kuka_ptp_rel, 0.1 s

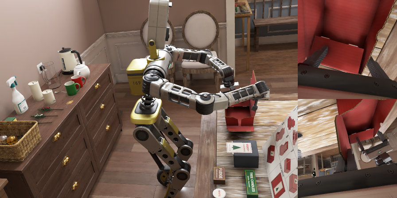R joints 77 25 -75 57 119 -71 -65, 573 -52 173, -3 74 -68, -100 2 6, 3. L joints 68 32 -80 100 63 -85 156, 463 103 64, 17 -2 -99, -99 1 -17, 101. Torso joints 382. Base. Camera 396 -1500 996, -25 85 -47, 97 20 -15

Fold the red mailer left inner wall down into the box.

R: PTP_REL {A1 0.00, A2 0.34, A3 0.01, A4 0.65, A5 -0.04, A6 0.18, A7 0.26}
R: GRIP(0.2)
L: PTP_REL {A1 -0.34, A2 -0.66, A3 0.02, A4 -2.31, A5 1.44, A6 -0.38, A7 -1.64}
L: GRIP(99.7)
